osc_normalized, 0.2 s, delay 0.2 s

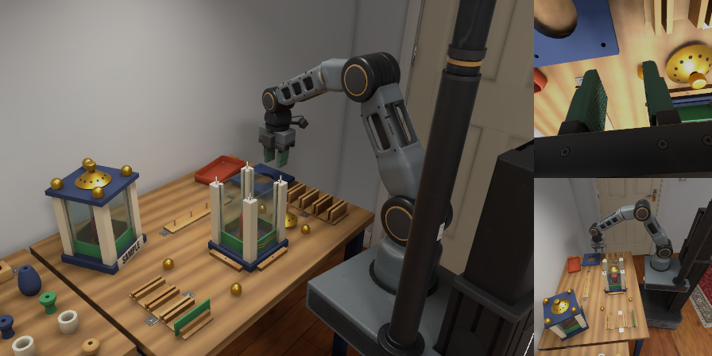R 548 -6 915, 1 1 -100, -98 -20 -1, 37. Base. Camera -392 776 1516, 69 -55 -48, -61 -79 2

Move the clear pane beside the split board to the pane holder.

[-0.225, 0.198, 0.178, 0.000, 0.000, 0.000, 0.49, 0.000, 0.000, 0.000]
